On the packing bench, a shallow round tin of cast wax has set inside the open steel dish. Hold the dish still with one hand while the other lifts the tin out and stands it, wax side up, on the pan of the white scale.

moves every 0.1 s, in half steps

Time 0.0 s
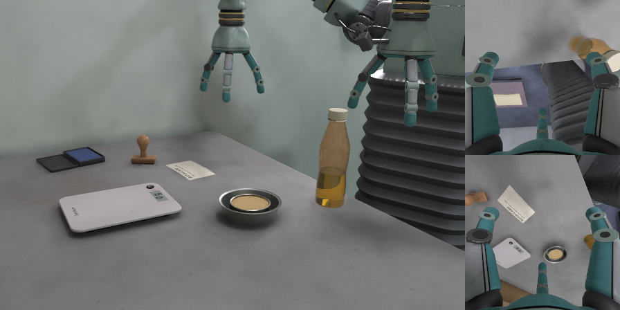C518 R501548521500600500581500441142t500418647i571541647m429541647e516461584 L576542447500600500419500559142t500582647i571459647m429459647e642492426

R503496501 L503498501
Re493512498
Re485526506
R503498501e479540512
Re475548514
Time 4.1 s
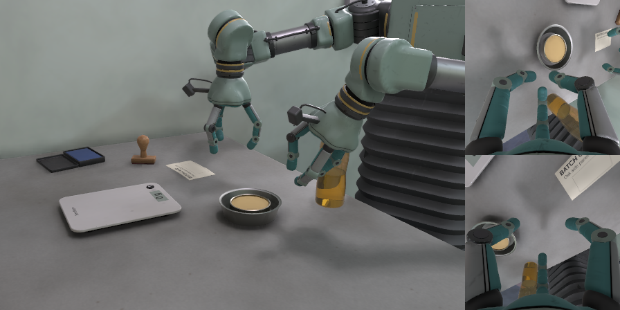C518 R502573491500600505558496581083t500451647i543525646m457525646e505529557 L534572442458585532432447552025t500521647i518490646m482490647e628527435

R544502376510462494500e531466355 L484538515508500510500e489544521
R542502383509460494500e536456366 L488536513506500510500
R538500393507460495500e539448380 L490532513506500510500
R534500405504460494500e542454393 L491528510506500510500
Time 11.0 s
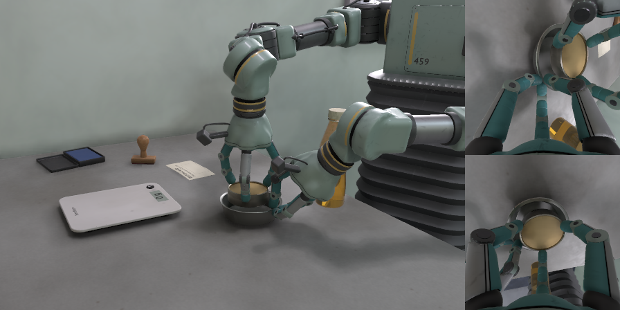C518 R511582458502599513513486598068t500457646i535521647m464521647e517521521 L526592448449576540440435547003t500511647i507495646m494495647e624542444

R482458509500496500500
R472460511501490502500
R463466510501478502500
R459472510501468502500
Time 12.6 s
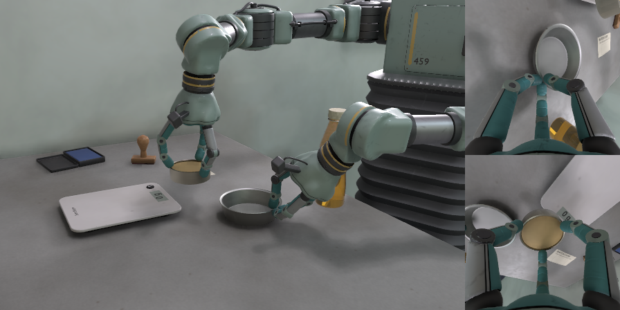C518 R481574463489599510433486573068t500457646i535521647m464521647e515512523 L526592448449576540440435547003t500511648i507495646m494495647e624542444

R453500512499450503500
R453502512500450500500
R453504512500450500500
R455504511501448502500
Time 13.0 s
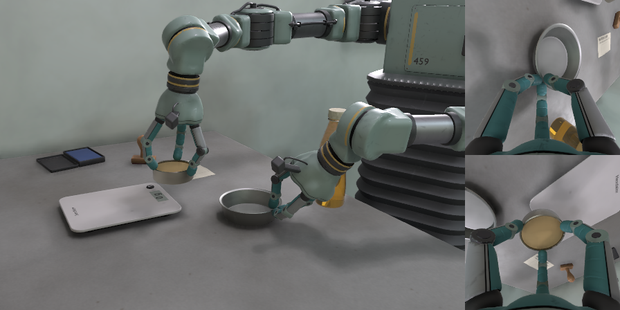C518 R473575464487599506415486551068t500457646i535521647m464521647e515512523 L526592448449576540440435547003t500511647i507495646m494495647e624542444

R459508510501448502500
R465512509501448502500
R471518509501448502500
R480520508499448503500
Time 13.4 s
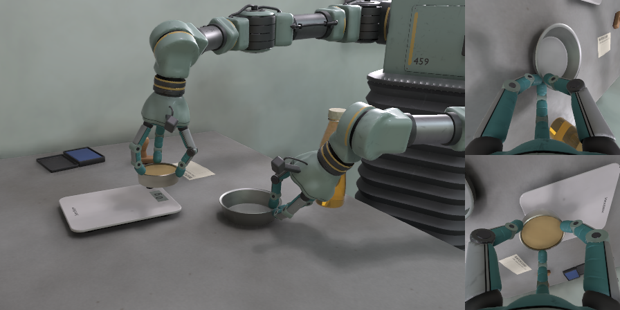C518 R466578465485599502404485525068t500457646i535521647m464521647e516513522 L526592448449576540440435547003t500511647i507495646m494495647e624542444

R488522507499452503500
R494520507499456503500
R500514504501462502500
R504510505500470500500
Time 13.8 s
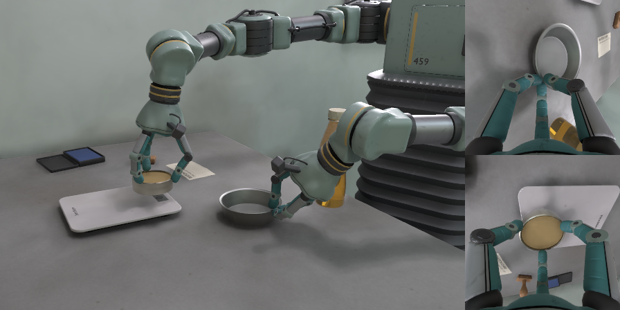C518 R463582466484599498401484499068t500457646i535521647m464521647e514516524 L526592448449576540440435547003t500511647i507495646m494495647e624542444

R506504504500482500500
R506500504
hold
hold
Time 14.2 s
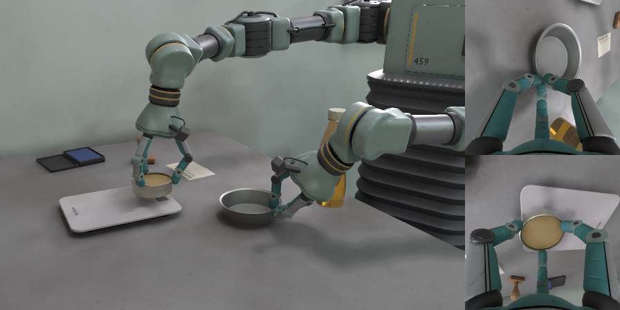C518 R463583466484599497402484492068t500457646i535521647m464521647e514516525 L526592448449576540440435547003t500511647i507495646m494495647e624542444

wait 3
R509494505
hold
R509494505
hold
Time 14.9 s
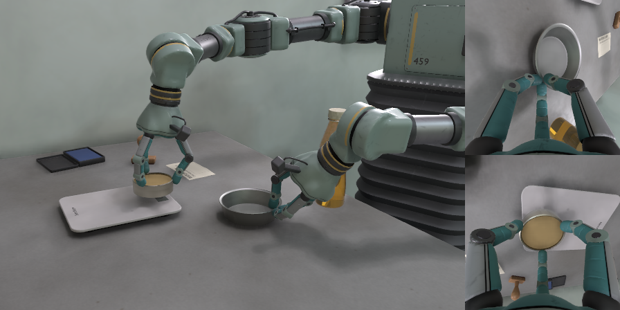C518 R464583466484599497402484492068t500457646i535521647m464521647e514516526 L526592448449576540440435547003t500511647i507495646m494495647e624542444

hold
hold
R502502499 Lm505504496
R497510499
R499518498
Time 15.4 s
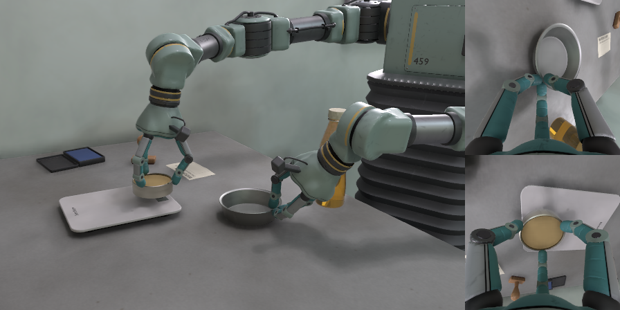C518 R463584466484599497402484492068t500457646i535521647m464521647e514517525 L526592448449576540440435547002t500511647i507495646m494495646e624542444

R500520500
R503516501
R505512502
hold
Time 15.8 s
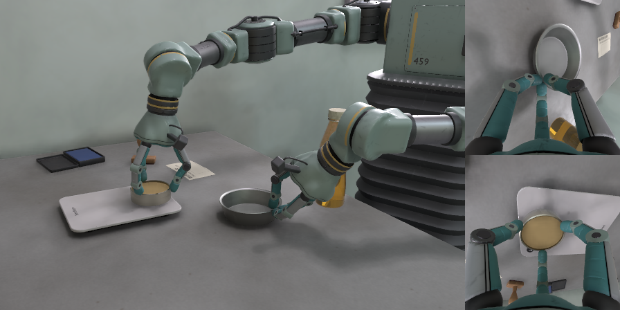C518 R462587465485599497402484492068t500457646i535521647m464521647e517519521 L526592448449576540440435547002t500511647i507495646m494495646e624542444

R506500504
hold
hold
hold
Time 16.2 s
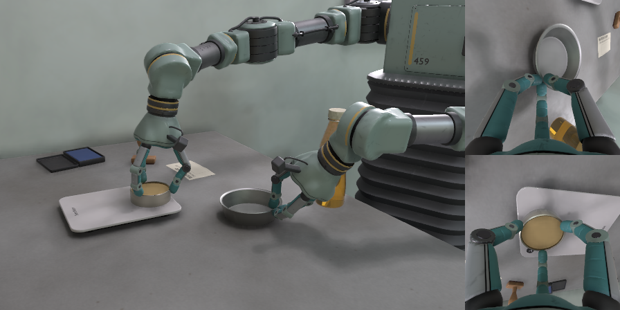C518 R462588465484599497402484492068t500457646i535521647m464521647e517519521 L526592448449576540440435547003t500511647i507495646m494495646e624542444

Ri477486492m523486492 Lt500497499i497502499m503503498
R506496504t500512498i484490495m517490495 L503494501t500499499i499501499m501501499
R506494504t500502500i497498499m503497499 L504494500t500501500i501500500m499500500
R506492504t500494500i506503500m494503500 L504492500t500502500i502499500m498499500
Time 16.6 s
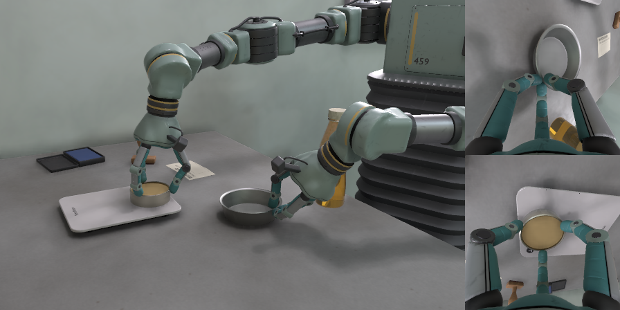C518 R462588465484599497402484492068t500457646i535521647m464521647e517519520 L526592448449576540440435547004t500512647i508495647m493494646e624542444

R509492505497500508500t500493500i508504500m492504500 L508484499t500503500i503498500m497498500
R510490509496500517500t500494500i508504500m492504500 L511476496t500504500i504498500m496498500
R510492515495500526500t500498500i504502500m496502500e458508574 L518460491t500505499i506497500m493497500
R512492519493500531500 L525446488
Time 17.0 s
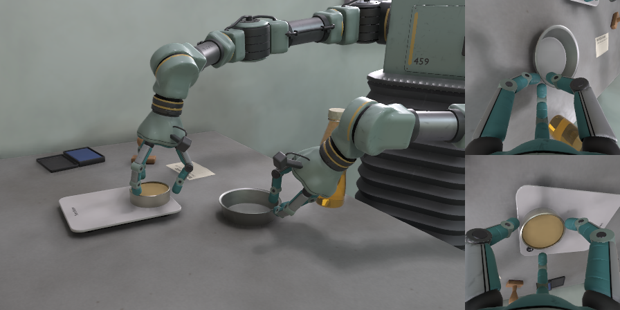C518 R462587466477597496403477492084t500450646i543525647m457525647e512519529 L527589447449576540440435547013t500516647i512493647m489492646e625541442

R510494520492500529500 L530432484
R507492519493500526500 L531426481i502499500
R500494511495500519500 L528430483
R491494504497498514500 L524442484m499500500
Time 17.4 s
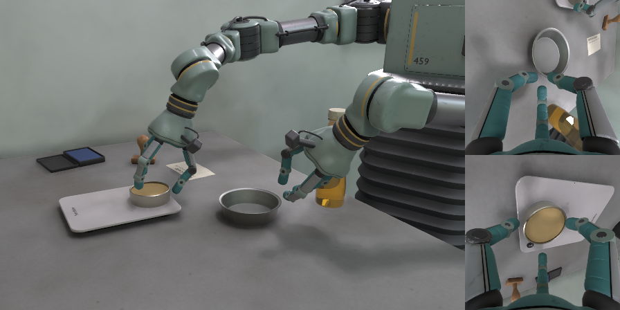C518 R463586468463593492408462493084t500450646i543525647m457525647e508520539 L531578444449576540440435547020t500518647i515491647m485491646e630536436

R479496495 L516460492
R468494491498500507500
R462494485
R461494483498500507500 L504496500
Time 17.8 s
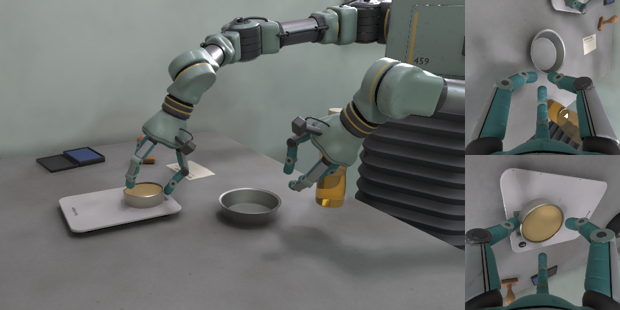C518 R458586467459591491409458493084t500450646i543525647m457525647e509520537 L532574443449576540440435547020t500518647i515491647m485491646e632534434

R459494484498500507500
R460494486498500507500
R458494486
R462494485
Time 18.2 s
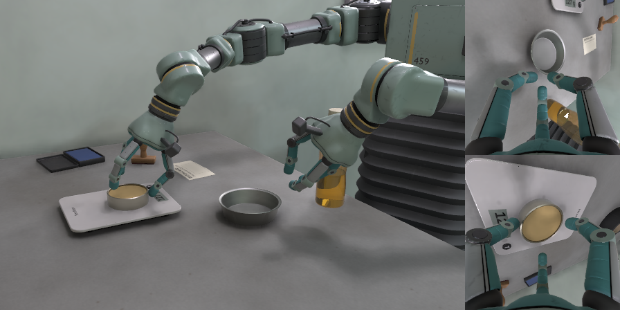C518 R450586464456589491411456493084t500450646i543525647m457525647e512521530 L533574443449576540440435547020t500518647i515491647m485491646e632534434

R470494488
R479494491
R490496497
hold
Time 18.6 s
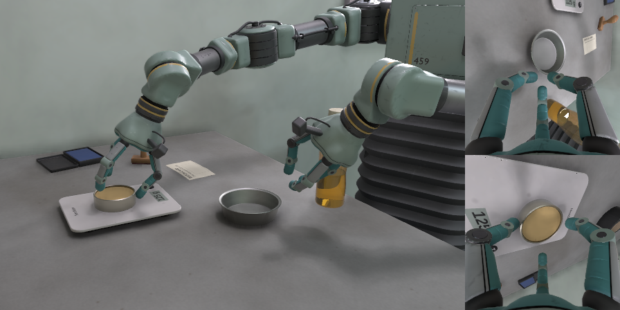C518 R445586462456589491411456493084t500450646i543525647m457525647e518522520 L533574443449576540440435547020t500518647i515491647m485491646e632534434

R504496505
hold
hold
hold
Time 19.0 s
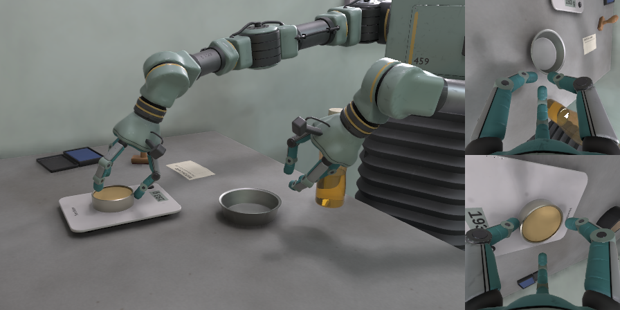C518 R445586462456589491411455493084t500450646i543525647m457525647e519522519 L532574443449576540440435547020t500518647i515491647m485491646e632534434

hold
R509494505
R511492506
hold
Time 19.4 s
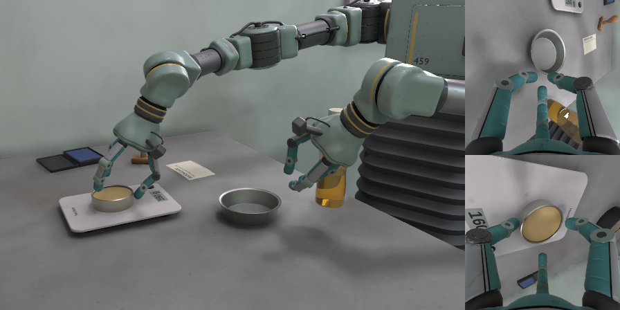C518 R445586462456589491411455493084t500450646i543525647m457525647e519522519 L533574443449576540440435547020t500518647i515491647m485491646e632534434

hold
hold
hold
R513490506
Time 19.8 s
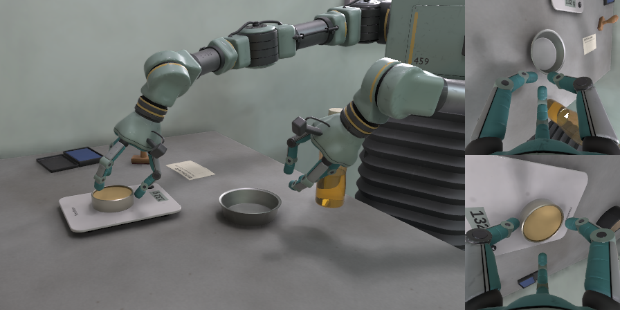C518 R445586462456589491411455494084t500450646i543525647m457525647e518522521 L532574443449576540440435547020t500518647i515491647m485491646e632534434

R521482509
R529464512
R533448517
R537432518
